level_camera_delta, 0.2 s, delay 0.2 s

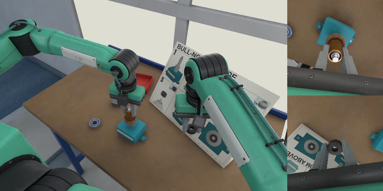R 131 466 335, 1 100 0, -100 1 6, 29. L -65 528 456, 0 100 0, 93 0 -37, 26. Base. Camera 1480, -2 70 71, 100 2 0

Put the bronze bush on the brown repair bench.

R500500500500500500490 L498443502500500500474 B500500500
